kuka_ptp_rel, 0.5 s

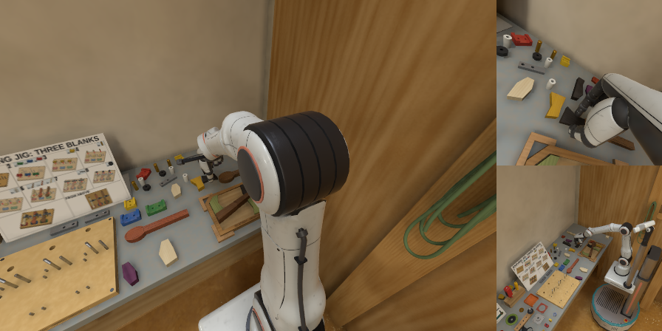R joints 4 7 118 -16 21 9, 638 -28 74, 1 -1 -100, 99 -15 2, 10, tips 21 44 176, 22 86 178, 10 64 89, -15 60 80, -31 59 73. Torso joints 469. Base. Camera 15 116 672, 66 -36 -66, -48 -88 0

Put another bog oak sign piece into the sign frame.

PTP_REL {A1 5.72, A2 -2.91, A3 3.61, A4 34.92, A5 2.54, A6 -49.77}
GRIP(0.0)
